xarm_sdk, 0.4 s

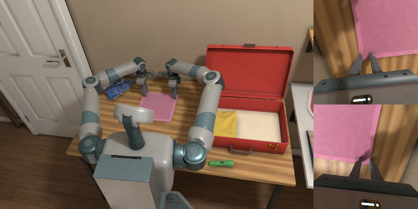R 713 -73 775, 0 0 -100, 100 -8 0, 30. L 728 139 775, 0 0 -100, -100 8 0, 30. Base. Camera -574 -287 2050, 67 18 -72, 15 -98 -11
right.set_servo_cartesian([712.6, -72.9, 775.1, 179.9, 0.1, 85.4])
right.set_gripper_position(199)
left.set_servo_cartesian([728.3, 139.1, 775.1, 179.9, -0.2, -94.5])
left.set_gripper_position(198)
base.move(0.0, 0.0, 0.0)

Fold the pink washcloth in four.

right.set_servo_cartesian([709.2, -72.5, 771.0, 180.0, 0.1, 85.4])
right.set_gripper_position(134)
left.set_servo_cartesian([725.1, 139.1, 771.0, 179.9, -0.1, -94.5])
left.set_gripper_position(134)
base.move(0.0, -0.1, 0.0)
